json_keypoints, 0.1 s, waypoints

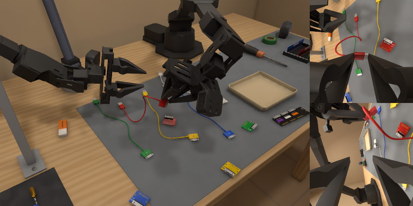R 290 51 133, 51 84 -18, -11 -15 -98, 39. L 388 56 113, -55 -28 -79, 39 74 -54, 23. Camera 740 -326 498, -58 55 -61, 69 72 -1
{"right": {"points": [229.1, -49.9, 154.5, 293.5, 55.4, 161.5, 287.2, 46.6, 103.7]}, "left": {"points": [453.6, 89.8, 207.9, 396.0, 71.9, 102.0, 379.3, 40.3, 124.9]}}

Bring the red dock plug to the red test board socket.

{"right": {"points": [228.8, -50.6, 154.2, 293.2, 54.7, 161.4, 287.0, 45.9, 103.3]}, "left": {"points": [446.6, 94.4, 203.8, 376.1, 77.0, 106.9, 368.5, 49.3, 123.0]}}
